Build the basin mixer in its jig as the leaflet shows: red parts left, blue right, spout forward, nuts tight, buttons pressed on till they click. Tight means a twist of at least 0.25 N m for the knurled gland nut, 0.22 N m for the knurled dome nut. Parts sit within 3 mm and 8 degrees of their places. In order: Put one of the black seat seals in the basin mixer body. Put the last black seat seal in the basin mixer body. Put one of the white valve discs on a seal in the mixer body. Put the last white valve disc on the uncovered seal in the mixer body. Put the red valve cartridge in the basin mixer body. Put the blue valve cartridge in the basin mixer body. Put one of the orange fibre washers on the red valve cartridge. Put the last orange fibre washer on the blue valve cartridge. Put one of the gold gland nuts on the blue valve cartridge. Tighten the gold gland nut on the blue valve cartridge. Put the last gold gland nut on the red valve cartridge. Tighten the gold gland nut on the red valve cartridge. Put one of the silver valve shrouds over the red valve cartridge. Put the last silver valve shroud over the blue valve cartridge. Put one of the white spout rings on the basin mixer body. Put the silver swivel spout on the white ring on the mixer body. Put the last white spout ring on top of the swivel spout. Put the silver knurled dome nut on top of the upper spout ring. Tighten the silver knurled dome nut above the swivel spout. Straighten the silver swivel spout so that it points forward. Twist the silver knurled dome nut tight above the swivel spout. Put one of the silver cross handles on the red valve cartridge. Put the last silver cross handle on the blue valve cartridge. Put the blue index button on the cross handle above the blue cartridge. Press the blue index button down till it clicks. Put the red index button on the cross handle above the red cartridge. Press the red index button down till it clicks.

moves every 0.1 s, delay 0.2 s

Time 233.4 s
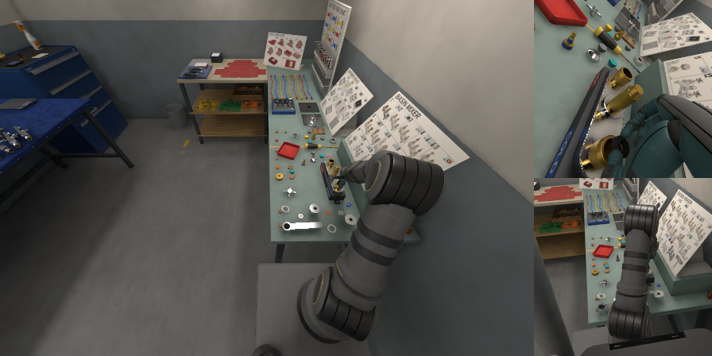C550 R584659375501600500529500596010t514523591i515553592m505536557e557558296 E500550

hold
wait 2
Ri501498499
Rt500499500i500499500
Ri500501500
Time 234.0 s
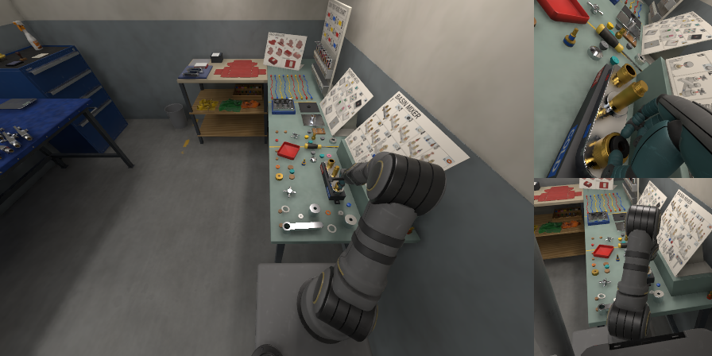C550 R584660375501600500529500596010t514523591i515553592m505536557e558559296 E500550

Rt500498500i500502500
Rt500497500i500503500
Rt499497500i499503500
Rt500498500i499505500m500500502
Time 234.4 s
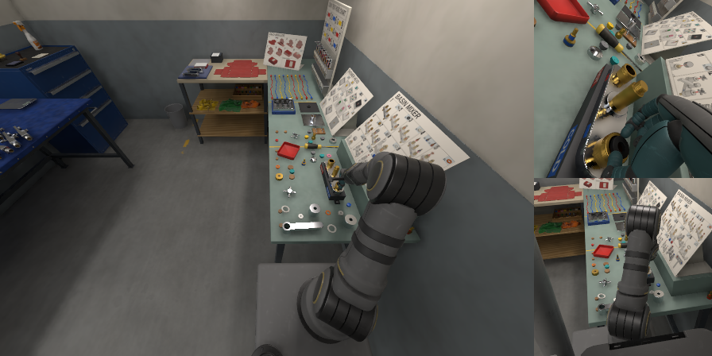C550 R584660375501600500529500596012t514521591i515555592m505536557e558559296 E500550

Rm500500504
hold
Rm500500503
R500497500
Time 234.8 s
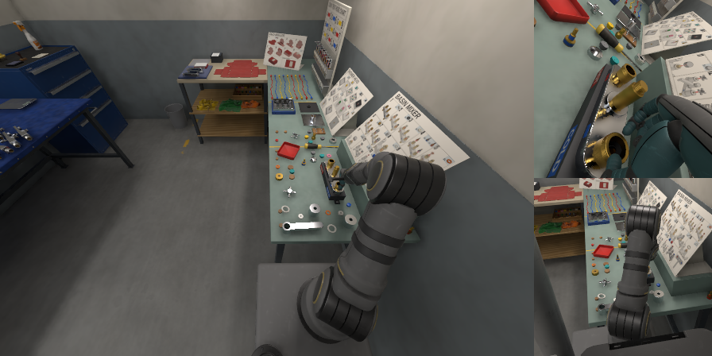C550 R584660375501600500529500596017t514519591i514560592m505536561e558559296 E500550

R500492500
R500486500
R500480500
R499476500
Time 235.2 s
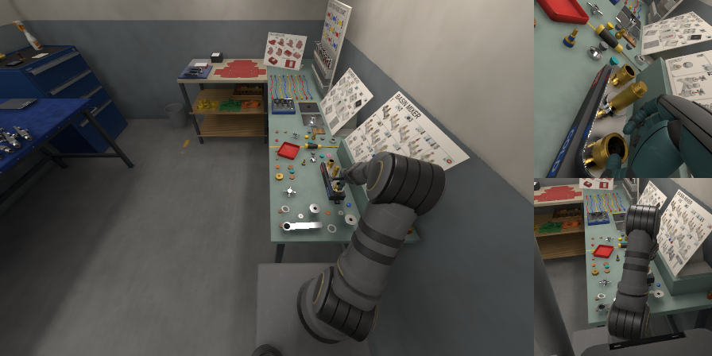C550 R584658375501600500529500596017t514519591i514560592m505536562e557558295 E500550

R500473501
R500478500
R501486500
hold
